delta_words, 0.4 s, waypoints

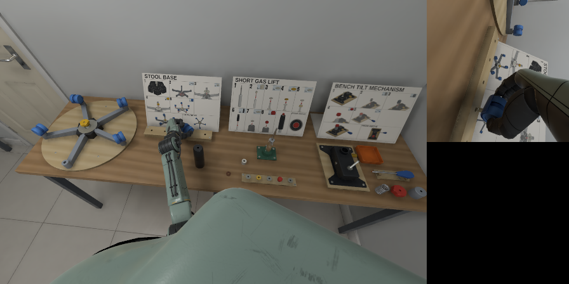R -143 775 638, 56 58 60, -73 0 69, 41, tips 20 25 148, 30 85 150, 8 85 149, -13 50 71. Base. Head -61 54. Camera 1625, 0 81 58, 100 0 0

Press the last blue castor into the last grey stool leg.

R left 67 up 28 near 28 ccw 6 close 15t503531491i498483496m499484495r500502496
